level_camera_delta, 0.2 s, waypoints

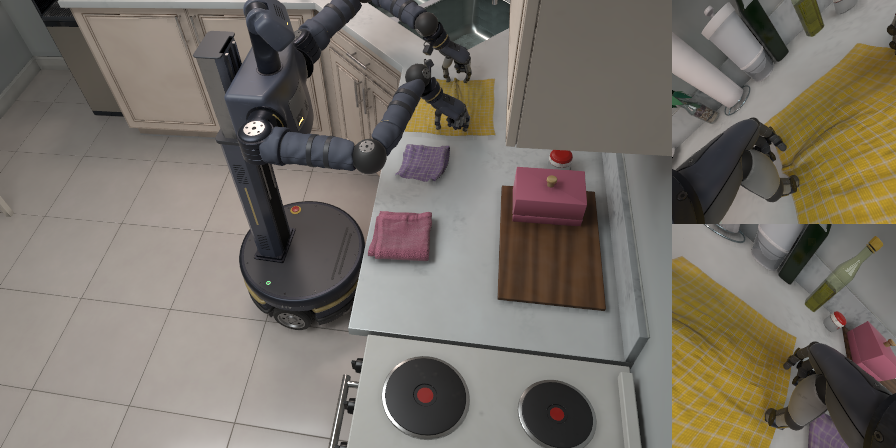R 223 1265 1408, -1 100 -1, 97 0 -23, 44, tips 15 6 124, 15 87 125, 6 44 74, -10 40 66, -21 39 60. L 269 1265 1643, 1 100 0, -97 1 23, 26, tips 15 -19 124, 15 -75 125, 6 -44 74, -9 -40 66, -21 -39 60. Base. Camera 2196, -9 77 64, 99 11 0

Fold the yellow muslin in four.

R500510500500500500499t500500500i500500500m500500500l499500500 L500510500t500500500i500500500m500500500l500500500 B500500500
